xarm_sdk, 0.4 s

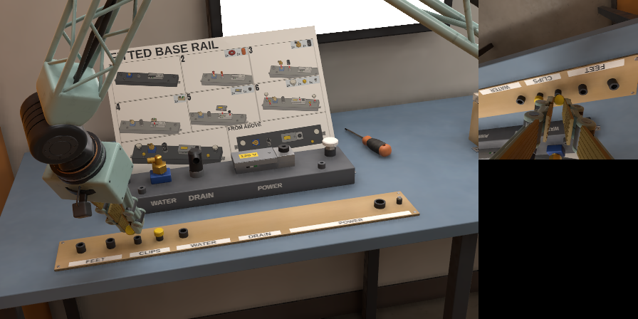R 695 -609 69, -21 -50 -84, 92 -40 1, 18. Base. Camera 605 395 677, -12 -89 -45, -98 17 -6
arm.set_servo_cartesian([695.4, -608.9, 69.0, 179.3, 32.6, 65.9])
arm.set_gripper_position(88)
base.move(0.0, 0.0, 0.0)

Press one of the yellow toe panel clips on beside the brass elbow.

arm.set_servo_cartesian([684.6, -661.3, 98.9, 179.7, 14.9, 66.1])
arm.set_gripper_position(40)
base.move(-0.1, 0.1, 0.0)
